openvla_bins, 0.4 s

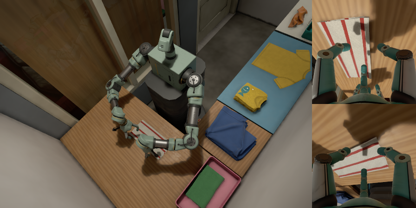R -184 213 1447, 27 56 78, 21 -83 52, 73, tips 0 -45 146, 39 22 147, -39 22 147. L -40 321 1365, 15 40 91, -30 89 -34, 73, tips 0 45 147, 39 -22 147, -39 -22 147. Base. Camera 2204, -16 -45 -88

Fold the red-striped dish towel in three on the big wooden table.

140 121 132 147 148 172 133 128 128 128 128 128 128 128 128 128 129 114 137 132 148 168 132 128 128 128 128 128 128 128 128 128 128 128 128
